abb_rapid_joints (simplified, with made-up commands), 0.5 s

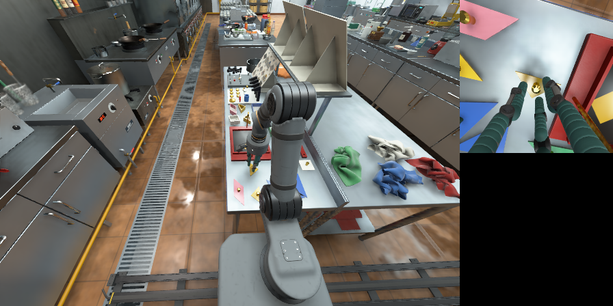R joints -2 -2 18 125 -11 43 26, 504 28 857, -1 0 -100, 54 84 -1, 33. Torso joints 679. Base. Camera 19 166 1511, 66 -2 -75, -3 -100 0
MoveAbsJ [-2.4,-1.8,18.1,125.2,-11.2,43.2,25.9], v10, fine, tool0;
g_MoveTo 33.2;
Set_torso [679.5];
Set_base [0.0,0.0,0.0];

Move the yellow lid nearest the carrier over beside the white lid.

MoveAbsJ [-2.5,-1.6,19.7,125.9,-10.5,40.5,26.6], v30, fine, tool0;
Set_base [0.1,0.0,0.0];
